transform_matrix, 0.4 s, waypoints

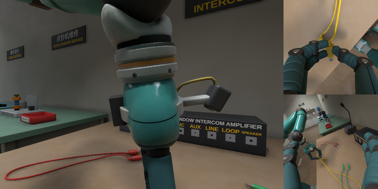R 482 -214 344, 19 98 -7, 94 -20 -29, 126, tips 0 -75 146, 12 74 147, -12 74 147. L 339 103 76, 21 -3 -98, -86 -48 -17, 5, tips 0 10 143, 12 -12 145, -12 -12 145. Base. Head 29 2. Camera 181 44 207, 87 48 -3, 48 -88 0
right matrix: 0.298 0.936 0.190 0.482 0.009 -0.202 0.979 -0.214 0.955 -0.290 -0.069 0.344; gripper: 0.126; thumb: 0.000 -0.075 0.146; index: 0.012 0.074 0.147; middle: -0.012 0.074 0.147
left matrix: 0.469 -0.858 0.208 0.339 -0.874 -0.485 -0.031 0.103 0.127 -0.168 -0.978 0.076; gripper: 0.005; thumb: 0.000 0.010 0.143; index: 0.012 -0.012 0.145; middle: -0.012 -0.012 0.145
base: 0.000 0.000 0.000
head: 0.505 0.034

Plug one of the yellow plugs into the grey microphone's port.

right matrix: 0.299 0.935 0.190 0.482 0.009 -0.202 0.979 -0.215 0.954 -0.291 -0.069 0.343
left matrix: 0.464 -0.860 0.211 0.339 -0.874 -0.483 -0.048 0.103 0.143 -0.163 -0.976 0.077; gripper: 0.000; thumb: 0.000 -0.011 0.131; index: 0.012 0.006 0.137; middle: -0.012 0.007 0.136
